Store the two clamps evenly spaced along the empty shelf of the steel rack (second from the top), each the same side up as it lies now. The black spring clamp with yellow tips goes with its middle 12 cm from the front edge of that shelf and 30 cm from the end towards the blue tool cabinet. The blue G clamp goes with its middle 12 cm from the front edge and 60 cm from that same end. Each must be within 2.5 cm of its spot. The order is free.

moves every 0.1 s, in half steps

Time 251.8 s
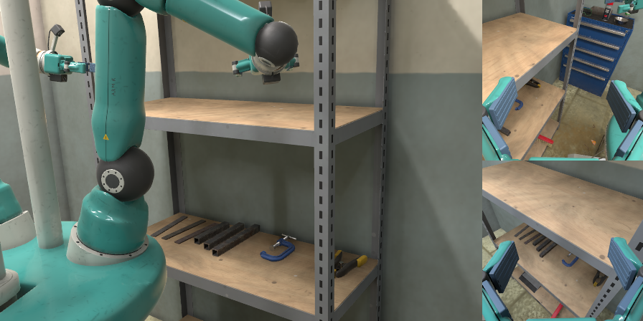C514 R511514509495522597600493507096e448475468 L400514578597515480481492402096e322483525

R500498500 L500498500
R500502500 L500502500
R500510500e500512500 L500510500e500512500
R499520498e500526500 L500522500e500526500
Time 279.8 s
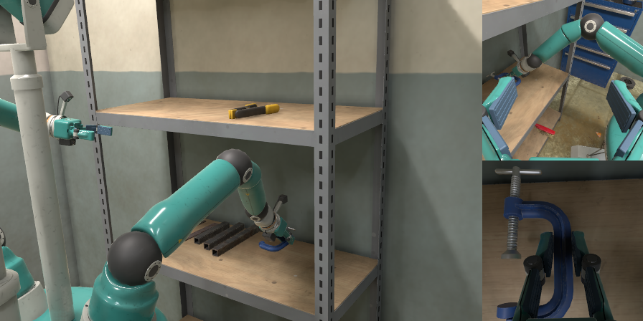C514 R530662618543570557581499441021e491574532 L400559579597515480481492402096e322528525

R449484459503508498500
R430478445503508498500
R421476435
R417476432499502503500
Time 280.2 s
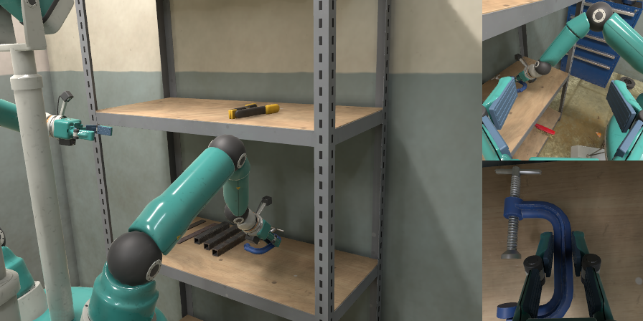C514 R516659607547568557578499437021e487564528 L400559579597515480481492402096e322528525

R418468434494500506500
R419456436493500507500
R421446442493498507500
R423438448493494507500
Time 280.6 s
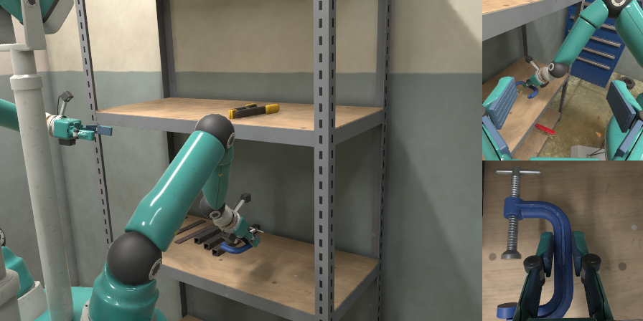C514 R498651593543572554578500438021e480550521 L400559579597515480481492402096e322528525

R425432451494494506500
R426426453496494505500
R429422458497492502500
R431420461497490502500
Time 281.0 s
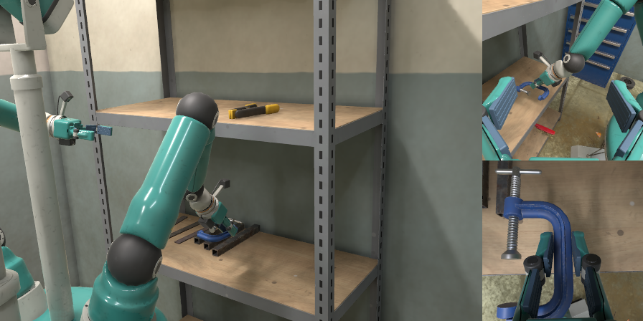C514 R482636583538575553581500442021e472536509 L400559579597515480481492402096e322528525

R432418463497488502500
R432414463498488501500
R435412466501488502500
R437410470501486502500
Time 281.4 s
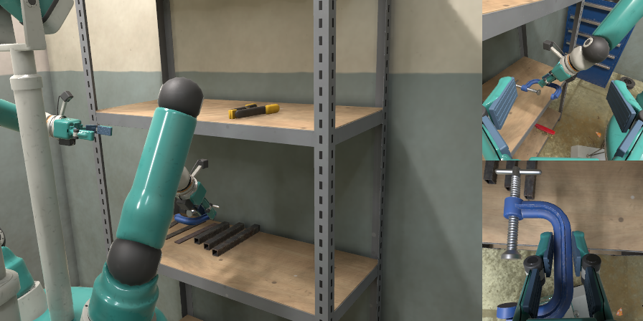C514 R468618575533576555586499449021e466527491 L400559578597515480481492402096e322528525

R440408470498486501500
R441406472498484501500
R443402475501482502500
R447400478501482502500
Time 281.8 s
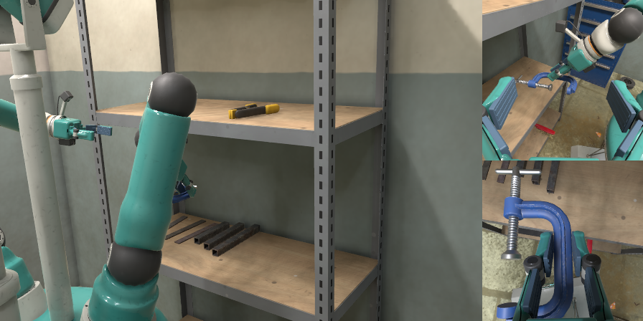C514 R455598569526577558592499460021e465524475 L400559578597515480481492402096e322528525

R449398481499482503500
R450396483499482503500
R454394485501480502500
R457392490501480502500
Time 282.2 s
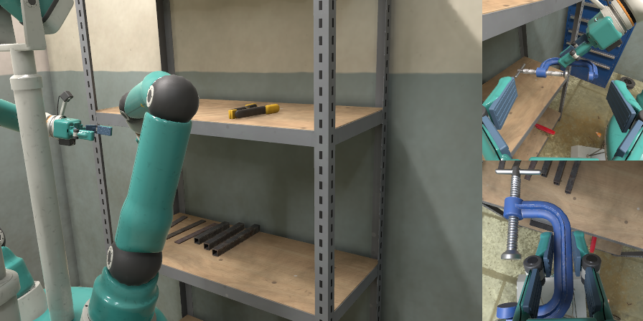C514 R445577565518577561596499473021e467524466 L400559578597515480481492402096e322528525

R460390498502480503500
R463390505502482503500
R471390517502484503500
R475392531504484502500
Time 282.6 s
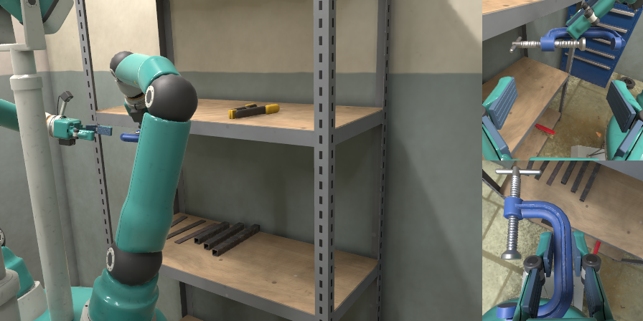C514 R437554566509578562599501485021e466524468 L400559578597515480481492402096e322528525

R485402550504488502500
R495416568506492501500
R507438587504498499500
R518458596504502499500
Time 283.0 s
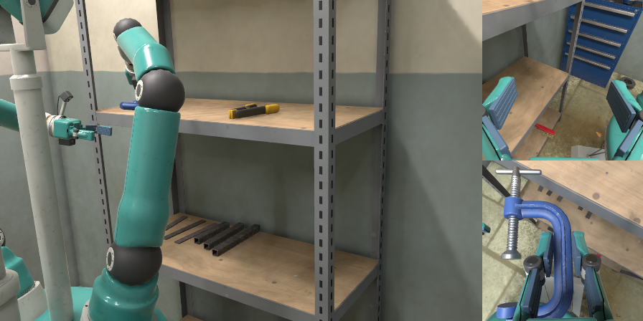C514 R436536580505577564600501492021e458523483 L400559578597515481482492402096e322528525

R525476603504506499500
R531486604506508498500
R532496603509508499500
R534502602510510501500
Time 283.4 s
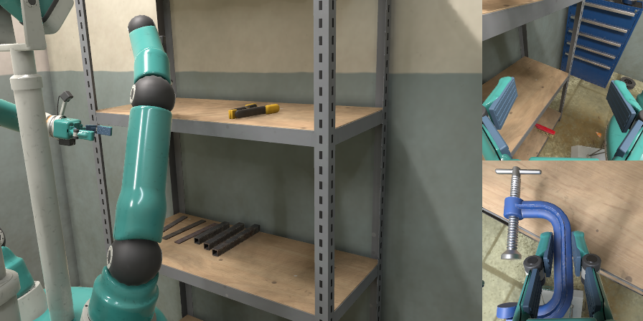C514 R443535603509575565599500487021e450528505 L399559579597515481482492402096e322528525

R534510599512510499500
R533518593513508498500
R530522581513508498500
R526524564512508499500
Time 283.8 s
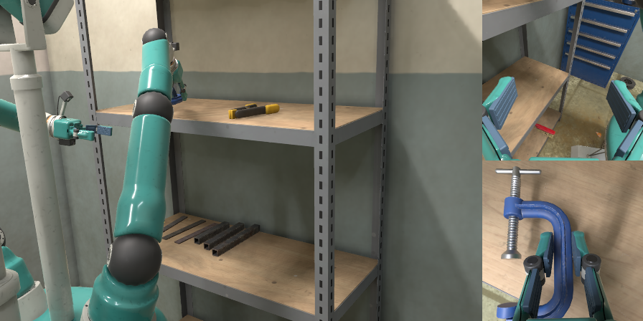C514 R450540624514570570598500480021e446538523 L400559579597515481482492402096e322528525

R517528544
R510528527503502501500
R506520513500502500500
R502510506498502501500
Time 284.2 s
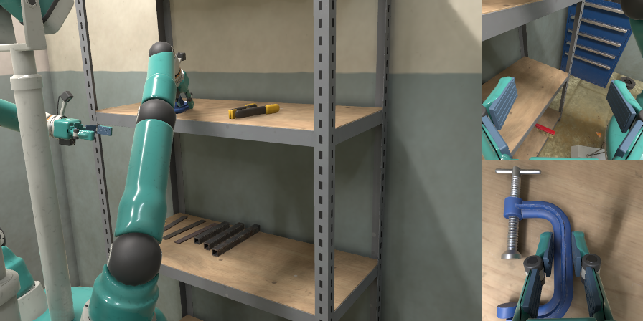C514 R453547632516569571597500478021e447542528 L400559579597515480481492402096e322528525

hold
hold
hold
R499496498
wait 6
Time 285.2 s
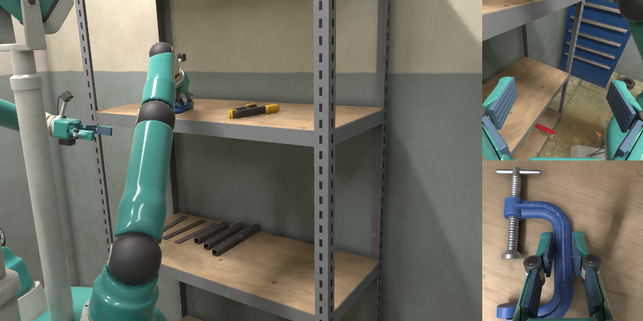C514 R453548632516569570597501477021e447543529 L400559579597515480481492402096e322528525

hold
R499496498500500500519
hold
hold
hold
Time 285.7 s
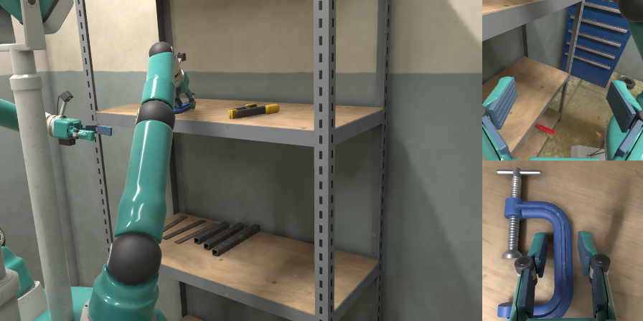C514 R453547632516569571597501477040e447543529 L399559578597515480481492402096e322528525

hold
hold
R501496497
R500488493
R499476484502498499500
